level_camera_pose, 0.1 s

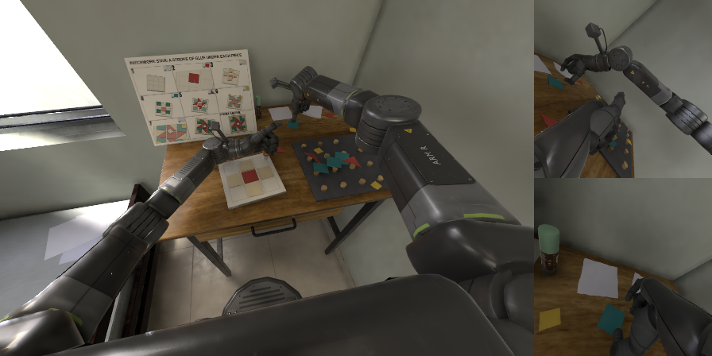R 119 455 692, -6 100 2, 25 0 97, 34, tips 15 13 110, 16 80 111, 6 43 74, -9 40 66, -21 39 60. L 49 377 409, 83 -3 -56, -55 13 -82, 0, tips 54 -100 78, 23 -47 56, 6 -37 55, -11 -35 50, -28 -39 63. Base. Head -10 52. Camera 1473, 0 79 61, 100 0 0
R530614423494600502525500597034t500500500i500500500m500500500r500500500l500500500 L512594352583497444445513418000t500500500i500500500m500500500r500500500l500500500 B500500500 E500500

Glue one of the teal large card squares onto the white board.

R529614423495600502525500597034 Li500498499m500496500r500499498l500499498 E500499
